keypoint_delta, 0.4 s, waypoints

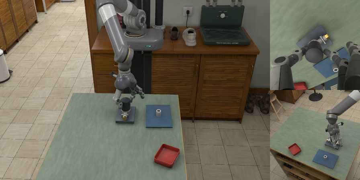R -67 899 1278, 0 100 0, 69 0 72, 54, tips 0 -40 176, 30 102 173, 0 37 178, -30 102 173. Camera 996, -1 54 84, 100 2 0

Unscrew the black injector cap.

R498498499474500559529500440t500499500i500522485m500502500r500522485
